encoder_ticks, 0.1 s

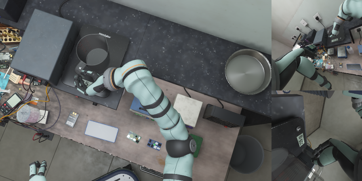R joints 55 46 -7 81 124 -99 -87, 588 -225 1304, 82 34 -46, -47 86 -21, 5, tips 11 30 104, 18 48 106, 4 47 106. L joints 141 38 -80 95 -110 109 -128, 339 -60 1447, 0 0 -100, -100 0 0, 81, tips 13 10 103, 18 -89 104, 3 -89 105. Torso joints 400. Camera 340 -293 2208, 15 -7 -99, -43 -90 0
2678,2566,1969,2966,3453,927,1055,5,11,30,104,18,48,106,4,47,106,3648,2478,1138,3126,801,3290,597,81,13,10,103,18,-89,104,3,-89,105,400

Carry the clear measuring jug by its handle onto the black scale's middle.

2679,2566,1968,2965,3453,926,1055,6,11,29,104,18,49,105,4,48,106,3648,2478,1138,3126,801,3290,597,81,13,10,103,18,-89,104,3,-89,105,400
